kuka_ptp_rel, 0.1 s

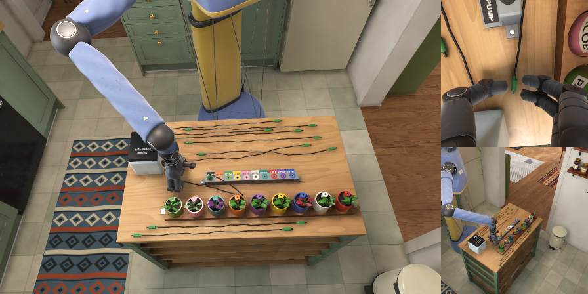R joints 72 72 -98 90 -65 -6 148, 639 -660 912, -1 0 -100, 76 -65 0, 23, tips 0 -23 159, 15 22 160, -15 22 160. Torso joints 921. Base. Camera 1196 -734 2071, -45 23 -87, 52 85 -4

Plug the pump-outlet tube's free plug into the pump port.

PTP_REL {A1 -0.22, A2 -0.08, A3 -0.01, A4 -0.19, A5 0.24, A6 -0.01, A7 -0.12}
GRIP(23.8)
